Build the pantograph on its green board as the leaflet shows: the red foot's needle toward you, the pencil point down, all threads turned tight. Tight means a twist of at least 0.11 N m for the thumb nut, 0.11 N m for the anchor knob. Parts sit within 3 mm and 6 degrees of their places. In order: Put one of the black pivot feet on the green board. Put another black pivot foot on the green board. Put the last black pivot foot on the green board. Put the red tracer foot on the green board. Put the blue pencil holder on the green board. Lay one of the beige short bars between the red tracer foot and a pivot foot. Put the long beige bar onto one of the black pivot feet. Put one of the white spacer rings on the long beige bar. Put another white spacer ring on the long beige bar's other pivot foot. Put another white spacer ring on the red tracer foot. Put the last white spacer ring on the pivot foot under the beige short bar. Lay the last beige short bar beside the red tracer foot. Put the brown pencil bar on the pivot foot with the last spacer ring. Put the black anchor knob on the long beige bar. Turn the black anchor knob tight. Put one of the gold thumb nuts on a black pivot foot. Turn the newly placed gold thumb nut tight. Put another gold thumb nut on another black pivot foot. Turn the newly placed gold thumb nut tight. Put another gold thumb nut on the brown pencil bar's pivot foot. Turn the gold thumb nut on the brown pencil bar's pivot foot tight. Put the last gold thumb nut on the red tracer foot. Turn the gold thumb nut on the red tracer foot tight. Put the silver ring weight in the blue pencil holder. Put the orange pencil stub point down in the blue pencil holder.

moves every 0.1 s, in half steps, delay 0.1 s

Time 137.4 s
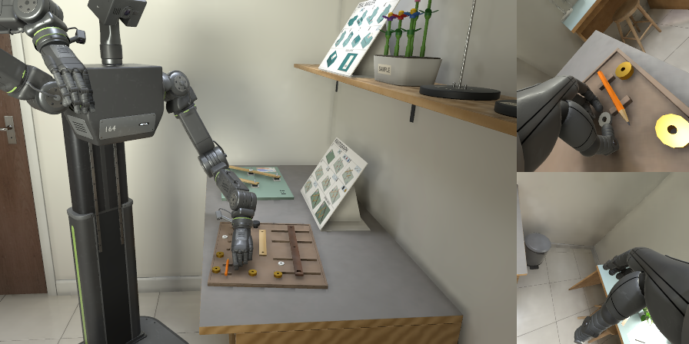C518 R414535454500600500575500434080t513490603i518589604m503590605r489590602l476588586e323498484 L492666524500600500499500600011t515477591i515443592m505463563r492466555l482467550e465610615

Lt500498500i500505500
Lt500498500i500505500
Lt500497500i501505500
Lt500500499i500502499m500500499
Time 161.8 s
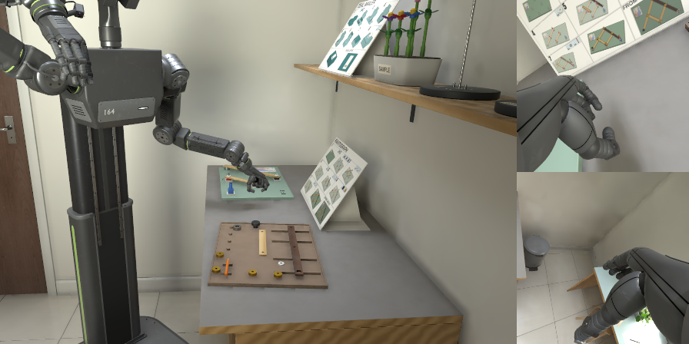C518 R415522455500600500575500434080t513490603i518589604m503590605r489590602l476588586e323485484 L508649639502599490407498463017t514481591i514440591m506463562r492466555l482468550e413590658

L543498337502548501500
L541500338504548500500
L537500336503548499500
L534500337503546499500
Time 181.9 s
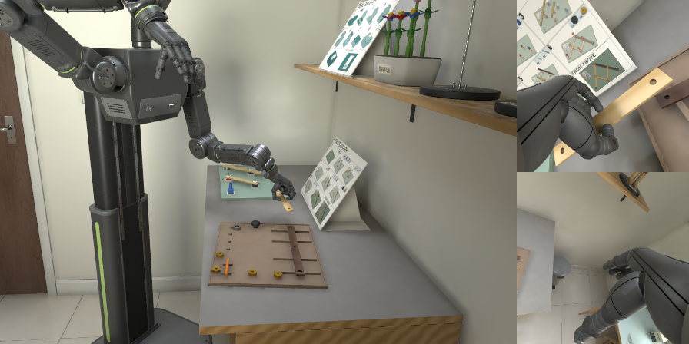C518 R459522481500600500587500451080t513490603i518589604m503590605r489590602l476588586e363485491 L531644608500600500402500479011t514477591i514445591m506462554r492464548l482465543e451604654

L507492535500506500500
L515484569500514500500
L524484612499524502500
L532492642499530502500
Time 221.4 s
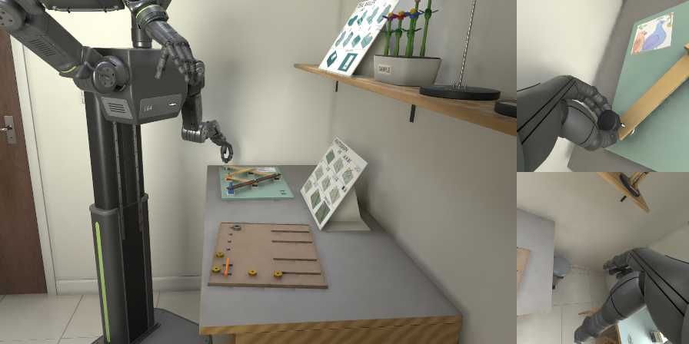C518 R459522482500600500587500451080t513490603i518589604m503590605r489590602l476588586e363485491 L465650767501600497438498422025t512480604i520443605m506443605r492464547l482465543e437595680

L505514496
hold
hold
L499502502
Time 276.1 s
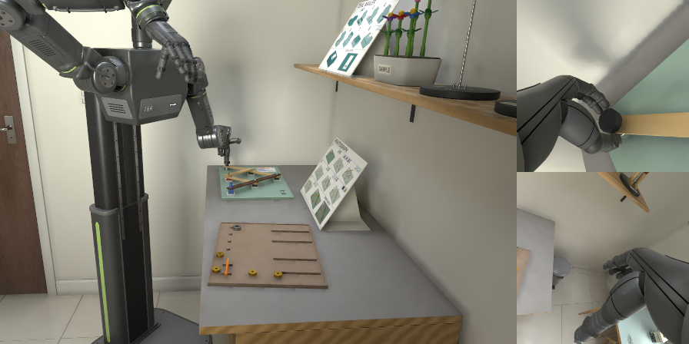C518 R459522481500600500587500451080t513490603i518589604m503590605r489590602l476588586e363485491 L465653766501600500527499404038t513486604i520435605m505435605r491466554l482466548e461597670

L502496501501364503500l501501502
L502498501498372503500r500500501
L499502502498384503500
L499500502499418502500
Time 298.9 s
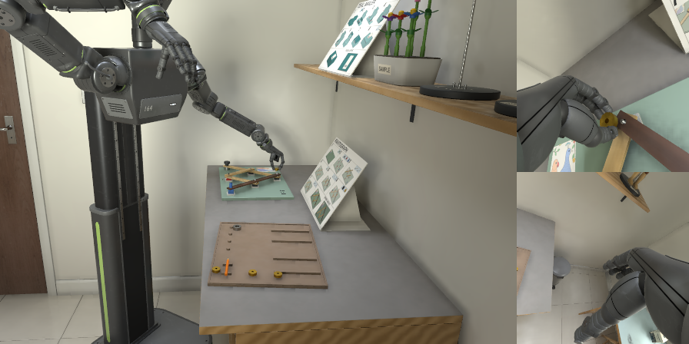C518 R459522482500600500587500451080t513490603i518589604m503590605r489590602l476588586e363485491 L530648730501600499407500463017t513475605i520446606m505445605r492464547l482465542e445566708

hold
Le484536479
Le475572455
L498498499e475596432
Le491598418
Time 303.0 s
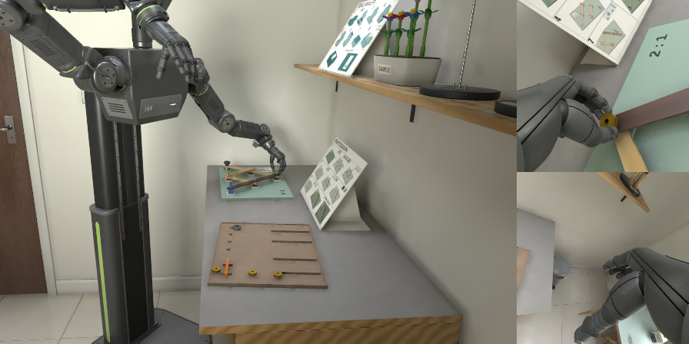C518 R459522482500600500587500451080t513490603i518589604m503590605r489590602l476588586e363485491 L530651728501600498412501547017t513476605i519447605m505446605r492464547l482465542e466582689

hold
hold
Lt500492498i500504499m500503499
L497498501500494500500t501500500i500501500m500501500
L500498500502466501500t500501500i500499500m500499500
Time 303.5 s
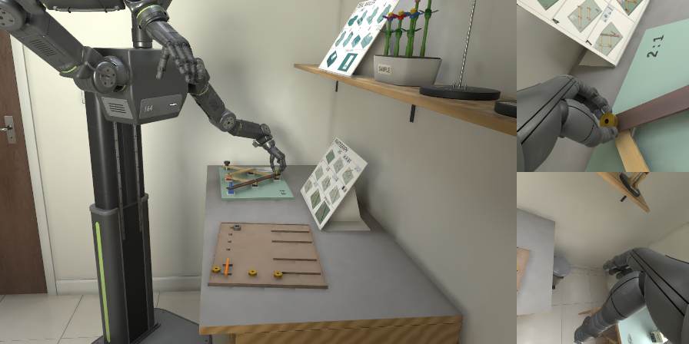C518 R459522482500600500587500451080t513490603i518589604m503590605r489590602l476588586e363485491 L530651728501600498412501547017t513476605i520447605m505446605r492464547l482465542e466582690

L500496500504434500500t500501500i499498500m500498500e444566446
L498496499503400499500t500502500i500498500m500498500
L496496500503380499500t500502500i500497500m500497500e453574400
L497498498501370498500t500506500i500494500m500495500r500502502l500502502
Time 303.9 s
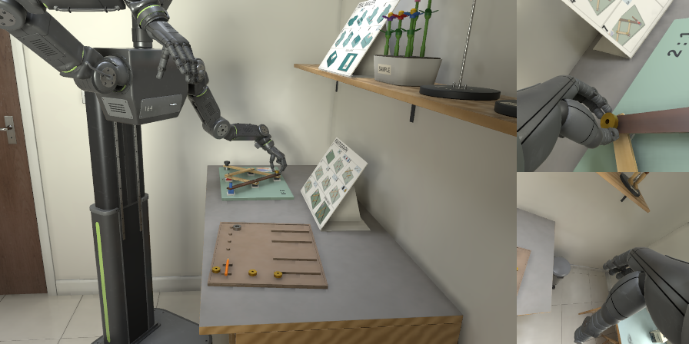C518 R459522482500600500587500451080t513490603i518589604m503590605r489590602l476588586e363485491 L531651728500600500401500516022t513478605i519444606m505444605r492464547l482465542e459591682

L499498497501366498500t500504500r500502503l500502505e523546376
L501500498501364498500i500497500r500502506l500501503
L500498500503364499500l500499504
L500498500503366499500l501500503
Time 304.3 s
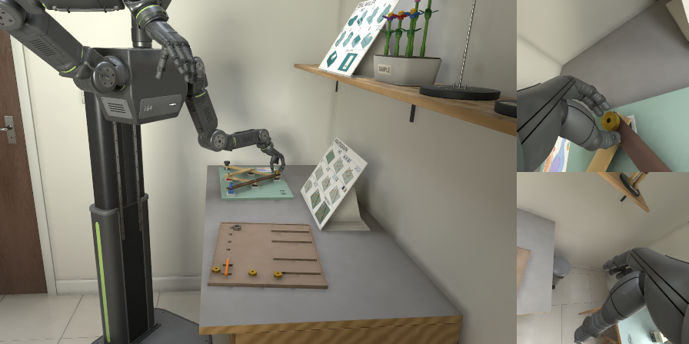C518 R459522481500600500587500451080t513490603i518589604m503590605r489590602l476588586e363485491 L530651728500600499421500439031t513483605i519439606m505439605r492466550l482467546e460600662

L501498498503366502500r500500502l501501503
L501498498502366501500r500500502
L500498500502368501500l500500501
L500498500502374501500l500500501
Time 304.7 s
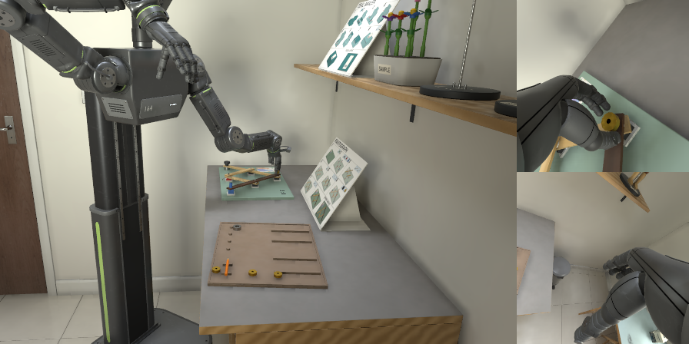C518 R459522481500600500587500451080t513490603i518589604m503590605r489590602l476588586e363485491 L530651728501600500502500400032t513483605i520439606m505439605r492466554l482467549e483591648

L502500501501388503500
L499500502501426503500
hold
L497496501499490502500
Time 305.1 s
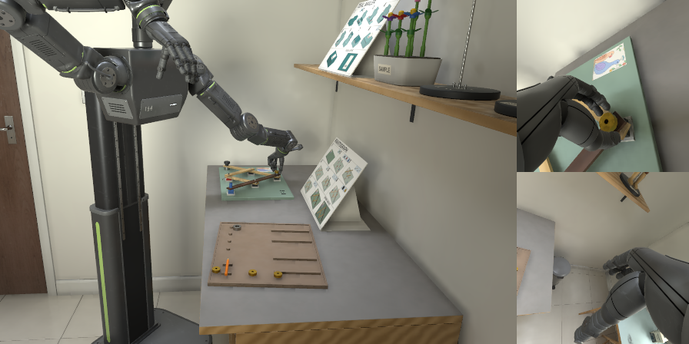C518 R459522482500600500587500451080t513490603i518589604m503590605r489590602l476588586e363485491 L531651728501600501556500417032t513483605i520439606m505439605r492466555l482467550e491583657

hold
hold
L498500499t500496499i500504499m500502500
L498500499t500493500i500506500m500505500
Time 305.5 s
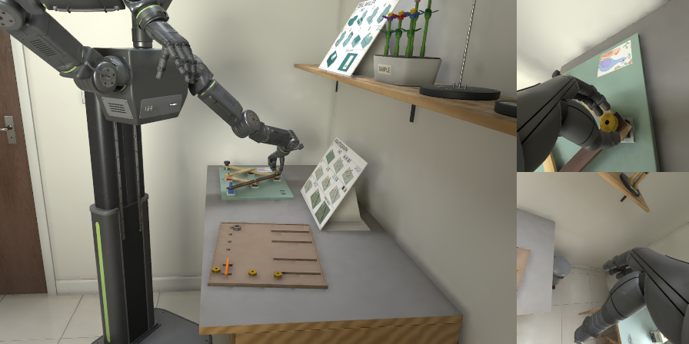C518 R459522481500600500587500451080t513490603i518589604m503590605r489590602l476588586e363485491 L531651728500600501560501420032t513483605i520439606m505439605r492466555l482467550e492581659

Lt500494500
L497498501500502500500t500496500i500504500m500505500
Lt500501500i500506500m500505500
Li500506500m500505500
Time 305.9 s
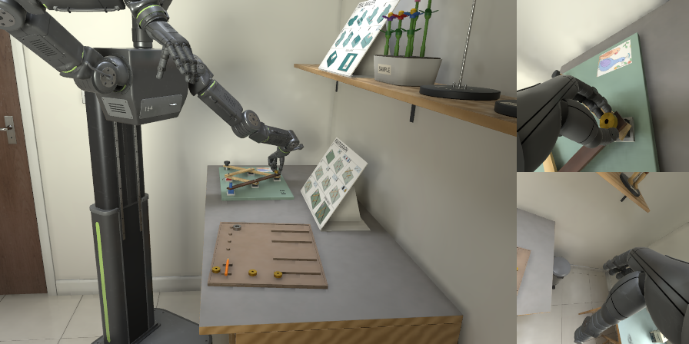C518 R459522482500600500587500451080t513490603i518589604m503590605r489590602l476588586e363485491 L531651728500600500559501420021t513478605i520444606m505444605r492466555l482467550e492581659

Lt500496499i500501500m500501500
L498500499500506500500t501488498i500501499m500501499r500500499l500500499
L498500499500530500500t501483495i499504498m500503498r500500497l500500498
L498500499500560500500t501483495i499507497m500506497l501500498
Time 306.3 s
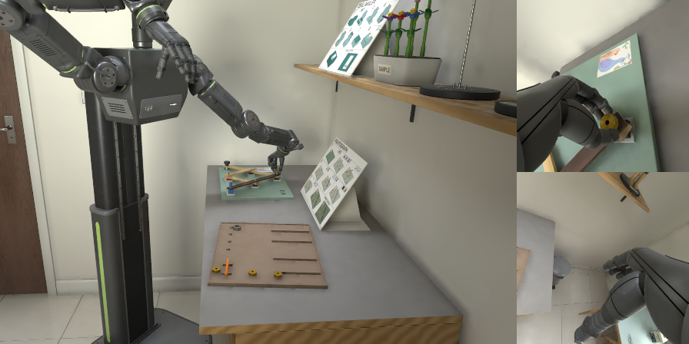C518 R459522482500600500587500451080t513490603i518589604m503590605r489590602l476588586e363485491 L530651728500600501558501419019t513478605i520446606m505446606r492466555l482467550e492582659

L497498501501590498500i499509497m500508497l501500498
L498498499501608498500m500509497r500500498l501500498
L498498499503616499500r500500498l500500498
L497500501503620499500m500508497r500500498l500500498e415552498
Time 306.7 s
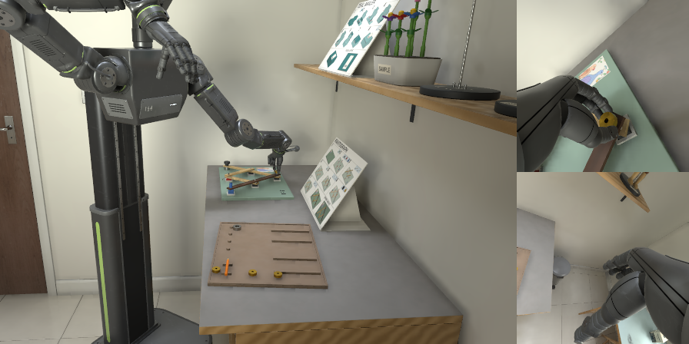C518 R459522481500600500587500451080t513490603i518589604m503590605r489590602l476588586e363485491 L531651727500600500506500400017t514475604i521447605m505446605r492466551l483467547e482592647

L497500501501620498500
L497500501501622498500r500500498l500500498
L498500499499620497500
L499500502498622499500
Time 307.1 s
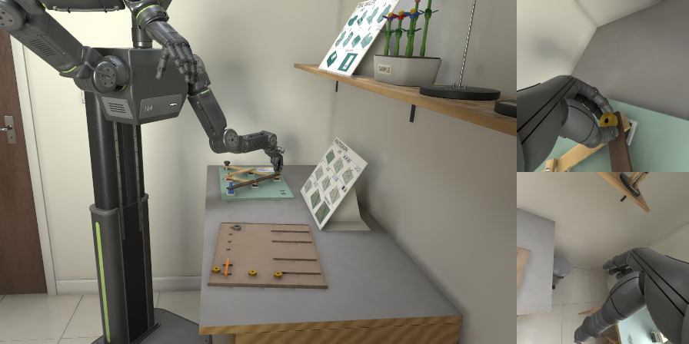C518 R459522481500600500587500451080t513490603i518589604m503590605r489590602l476588586e363485491 L531651727500600501445501417017t514475604i521447605m505446605r492466550l482467545e469599652

L499498502498622499500r499499499l500499499
L497500501498622499500e467464618
L497500501497620498500
L497498501497618498500
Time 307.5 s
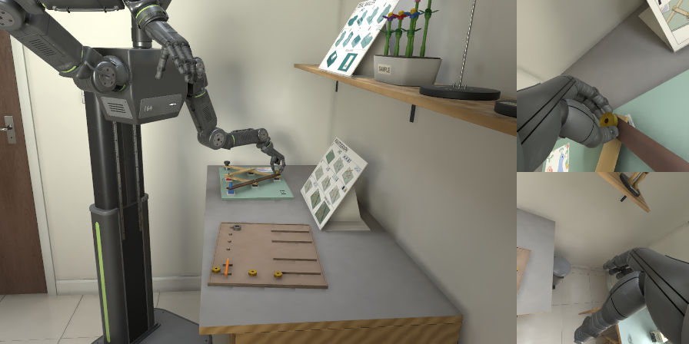C518 R459522482500600500587500451080t513490603i518589604m503590605r489590602l476588586e363485491 L531651727500600501403500477017t514476604i521447605m505446605r492466548l482466544e457597671

L497500501497612501500r500499499l500499499
L498500499497600501500
L497500501497566501500
hold
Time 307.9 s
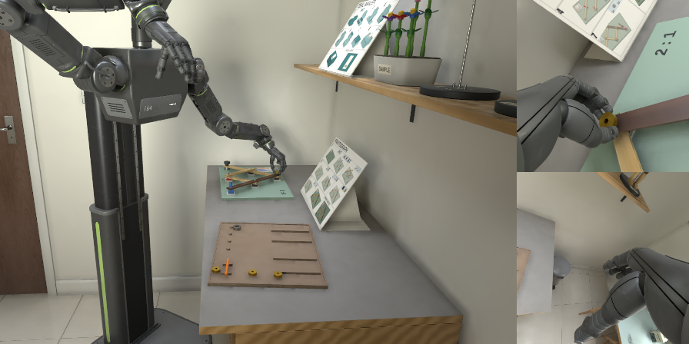C518 R459522482500600500587500451080t513490603i518589604m503590605r489590602l476588586e363485491 L531651727500600500410500544017t514476604i521447605m505446605r491465547l482465543e465584688

hold
L497498498499502502500
hold
hold
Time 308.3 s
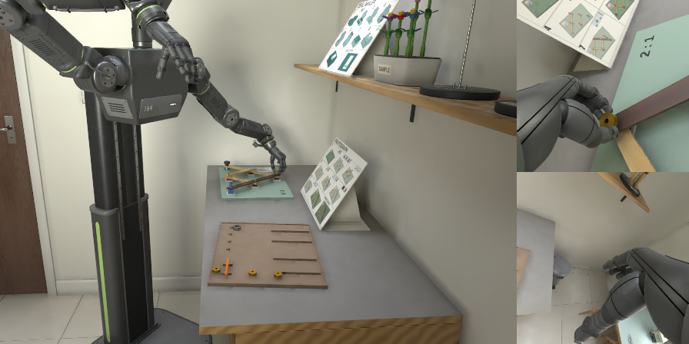C518 R459522482500600500587500451080t513490603i518589604m503590605r489590602l476588586e363485491 L531651727500600500417501556017t514476604i521447605m505446605r492465547l482465543e470578691

hold
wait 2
Lt499492498i499504499m500503499
L497498501498494499500t501500500i500500501m500501500
L497496501501466498500t500501500i500499500m500499500
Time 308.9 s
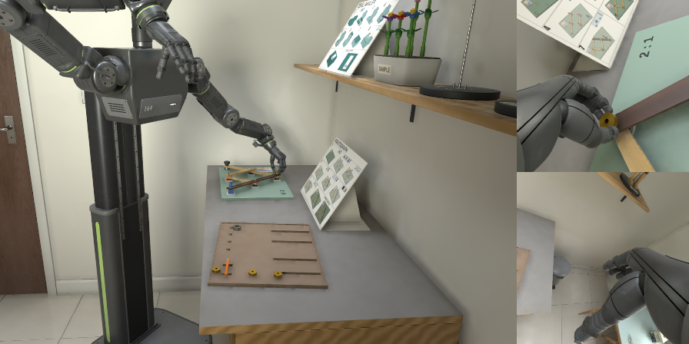C518 R459522482500600500587500451080t513490603i518589604m503590605r489590602l476588586e363485491 L531651727500600499417501555018t514477605i521447605m505446605r492465547l482465543e469579691

L496494502501432498500t500501500i500498500m500498500e427580447
L496494500500396500500t500501500m500498500
L496496500500374500500t500502500i500497500m500497500e438586400
L496498500501364498500t500505500i500494500m500495500r500501503l500500502
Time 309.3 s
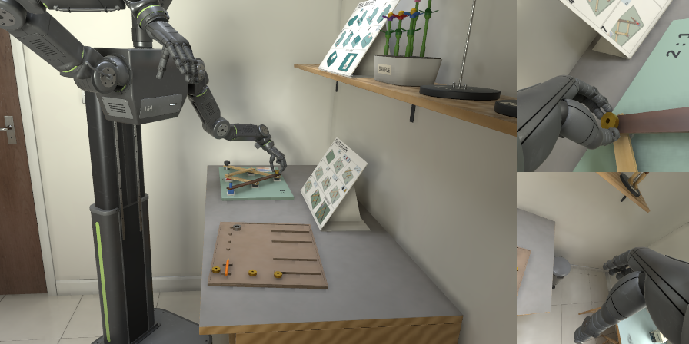C518 R459522482500600500587500451080t513490603i518589604m503590605r489590602l476588586e363485491 L530651727499600499401500515022t514479605i521444606m505444605r492465547l482465543e460589684

L498498499501360498500t499504500l500501503e508554372
L500498500501360498500i499497500r500502504l500502505
L501498498503360499500i499499500m500498500r500501505
L500498500503360502500r500500504l500500503
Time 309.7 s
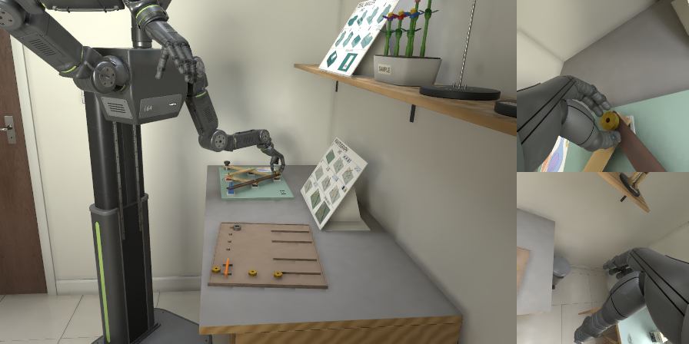C518 R459522481500600500587500451080t513490603i518589604m503590605r489590602l476588586e363485491 L530651727501600499424500436031t513483605i520439606m505439605r492467551l482467547e459599663

L500498500503360502500l501500501
L500496500503360502500r500500502l501500501
L498496499502362501500l501500501
L499498502502368501500r500500501l500500501
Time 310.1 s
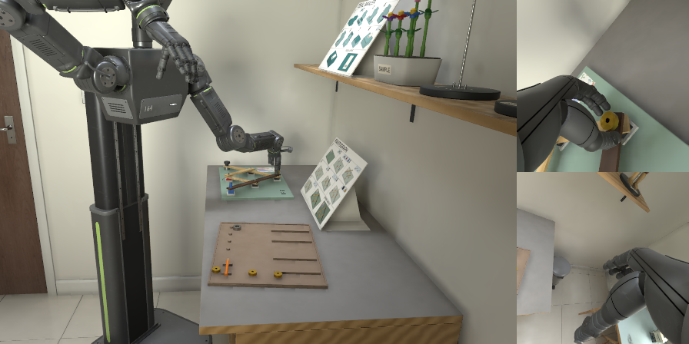C518 R459522481500600500587500451080t513490603i518589604m503590605r489590602l476588586e363485491 L530651727501600499509499400032t513483605i520439606m505438605r492467555l482467549e483591648

L499500502501384503500l500500501
L499498502501422503500
hold
hold
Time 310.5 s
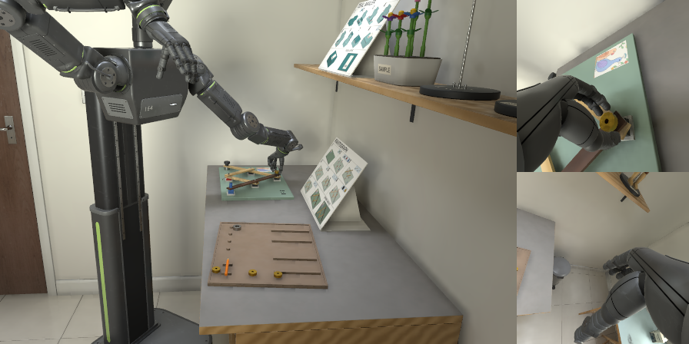C518 R459522482500600500587500451080t513490603i518589604m503590605r489590602l476588586e363485491 L531651727501600500559500419032t513483605i520439606m505438605r492466555l482467550e492582658

hold
hold
hold
hold
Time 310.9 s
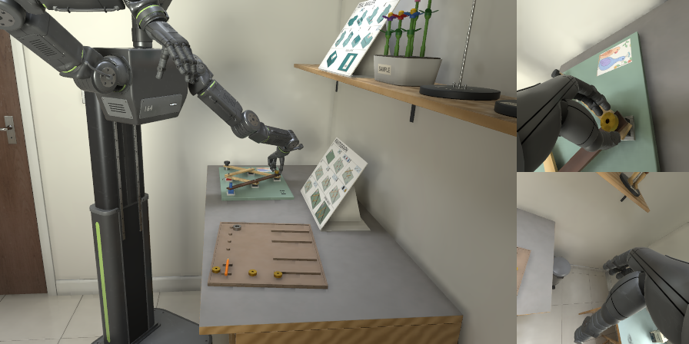C518 R459522481500600500587500451080t513490603i518589604m503590605r489590602l476588586e363485491 L530651727500600500560500420032t513483605i520439606m505438605r492466555l482467550e492582659

Lt500494500i500506500m500505500
hold
Li500506500
Li500506500m501505500
L498500499500502500500t499501500i500506500
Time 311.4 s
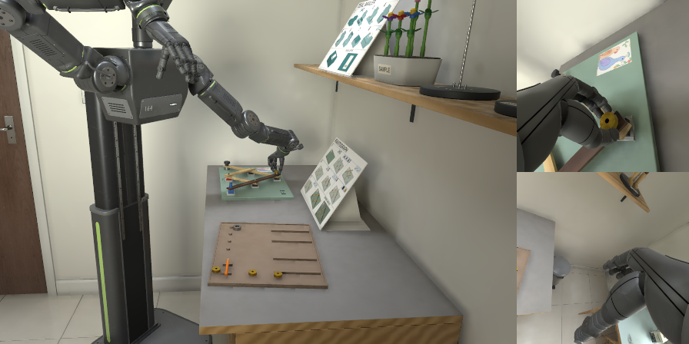C518 R459522482500600500587500451080t513490603i518589604m503590605r489590602l476588586e363485491 L530651727500600500560500420022t513478605i520444606m505443605r492466555l482467550e492582659

Li500501499m500505500
Li500500499m500505500
L497498501500506500500t500495499i500504499m500501500
L497498501502530501500t501489498i499507499m500502499r500500499l500500499
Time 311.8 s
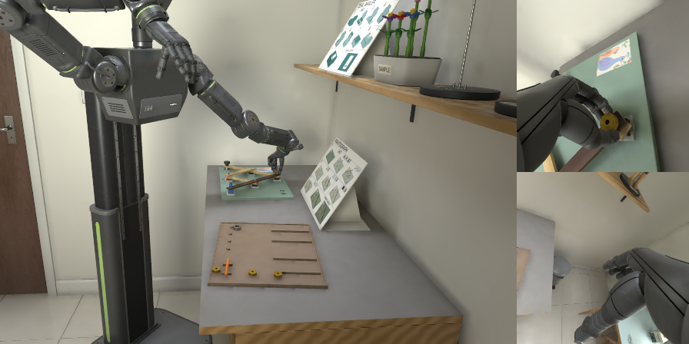C518 R459522482500600500587500451080t513490603i518589604m503590605r489590602l476588586e363485491 L530651727500600500559500419021t513480605i520447605m505448606r492466555l482467550e492582658

L497500501502560501500t501489497r500500497l501500498
L498500499501590498500t501488497i499507498m500504498
L498500499501608498500t501488497i499509498m500505498l501500498
L497500501501616498500t501487497i498510497r500500498l500500498
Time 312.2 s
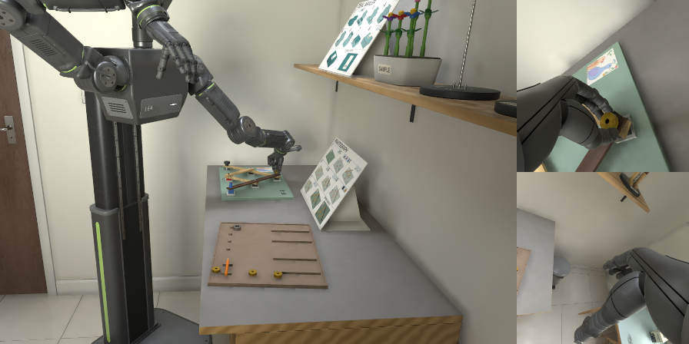C518 R459522482500600500587500451080t513490603i518589604m503590605r489590602l476588586e363485491 L530651727500600500532500405018t513478604i520447606m505447605r492466553l482467548e487588651

L497500501501620498500t501486496m499506497r500500498l500500498e414552500
L497500501501620498500t501485496i498511496r500500498l500500498
L497500501501622498500r500500498
L497500501500622500500m500505498r500500498l500499498
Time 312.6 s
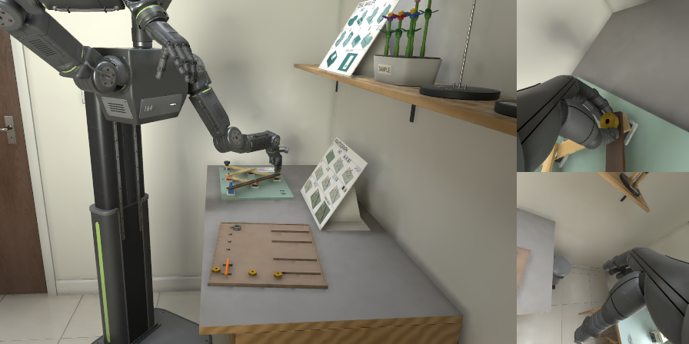C518 R459522481500600500587500451080t513490603i518589604m503590605r489590602l476588586e363485491 L530651727500600500461500408017t513478604i520448606m505448604r492467551l482467546e473597649

L497500501498622499500t500485496r500500498
L498500503498622499500
L496500502497620498500e471464615
L496498502497620498500r500499499l500499499
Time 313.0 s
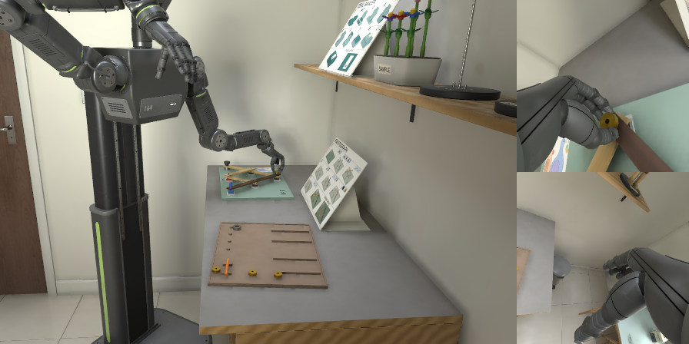C518 R459522481500600500587500451080t513490603i518589604m503590605r489590602l476588586e363485491 L531651727499600501409500459017t513478604i520448606m505448604r492467549l482466544e458599666

L497498501497620498500
L499500502498614499500
L499500502498600499500
L496500502498566499500r500499499
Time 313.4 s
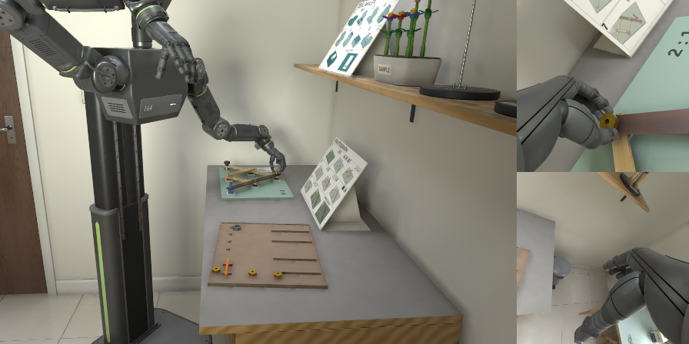C518 R459522481500600500587500451080t513490603i518589604m503590605r489590602l476588586e363485491 L531652727500600501405499530017t512478604i520448606m505448604r492466548l482465543e462588685

hold
hold
L497500501
Lt502485496m500504499r499499500
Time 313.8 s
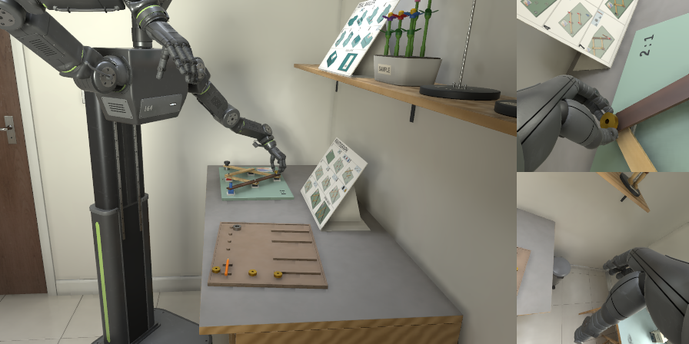C518 R459522481500600500587500451080t513490603i518589604m503590605r489590602l476588586e363485491 L531651727500600500417500556017t512478604i520448606m505448604r492465547l482465543e470578691

L497500501
Lt501488497i498508497m500503499r500499500
Lt500496499i499503499m500501499r501500500
L497498501500494500500t500501500i500499500m500500499
L497496501500466500500t500501500m500499500r500501500
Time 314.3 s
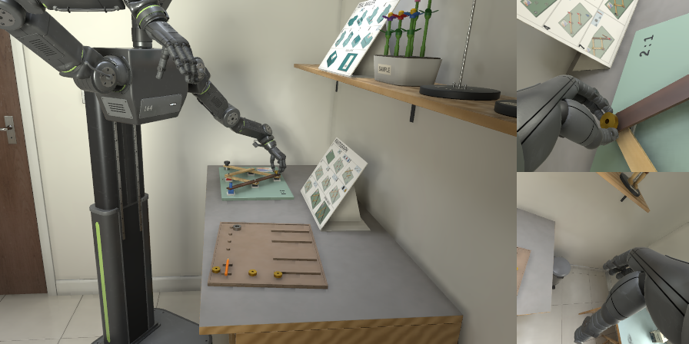C518 R459522481500600500587500451080t513490603i518589604m503590605r489590602l476588586e363485491 L531651727500600500417500556018t512478604i520447606m505447605r492464547l482465543e470578691

L496496500498430499500t500502500i500498500m500498500e425582446
L496496500498396499500t500502500i500498500m500498500
L496496500498374499500t500505500i500493500m500494500r500500501l500501501e435588398
L497496498501364498500t500504500i500493500m500494500r500501503l500500502
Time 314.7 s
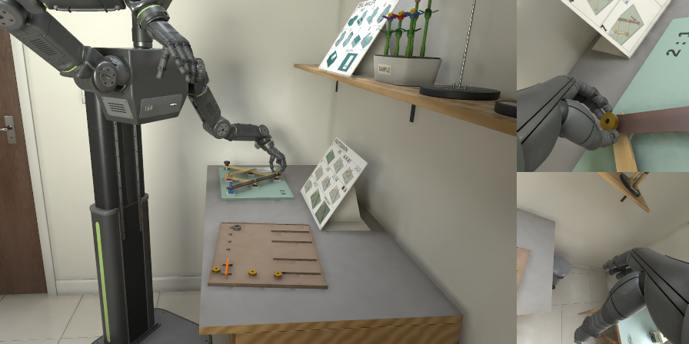C518 R459522482500600500587500451080t513490603i518589604m503590605r489590602l476588586e363485491 L531651727499600499401499515023t512481605i520445606m505445605r492465547l482465543e460589684

L498496499501360498500t500502500l500501503e507556371
L500496500503360499500r500501505
L500498500503358499500t500499500l501502503
L500498500502358501500r500500503l501501503
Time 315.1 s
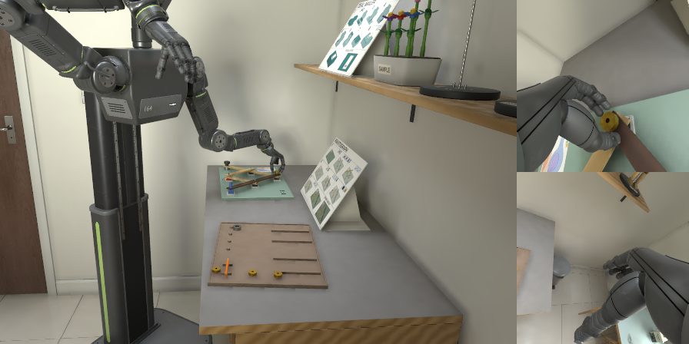C518 R459522481500600500587500451080t513490603i518589604m503590605r489590602l476588586e363485491 L530651727500600499431499428032t512483605i520438606m505439605r492466553l482467547e463600658

L500498500502360501500r500500503l501501502
L500496500503360502500r500500502l500500502
L500498500503362502500
L502498501503370502500
